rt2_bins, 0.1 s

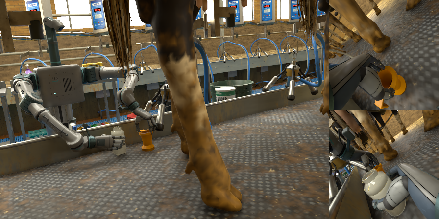R 584 140 218, -46 85 -25, 88 48 1, 63, tips 16 6 123, 21 84 123, 4 83 123, -13 84 120, -28 78 107. L 647 277 235, 0 0 -100, -78 -63 1, 54, tips 16 -12 122, 22 -80 123, 4 -82 123, -12 -76 119, -28 -97 101. Camera 1968 -396 664, -84 51 -21, 53 84 -9

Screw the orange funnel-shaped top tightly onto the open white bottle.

0 128 128 128 128 128 128 123 128 128 128 128 128 128 128 128 128 128 128 128 128 128 128 128 128 130 128 128 129 147 128 127 128 128 128 128 128 128 128 128 128 128 128 128 128
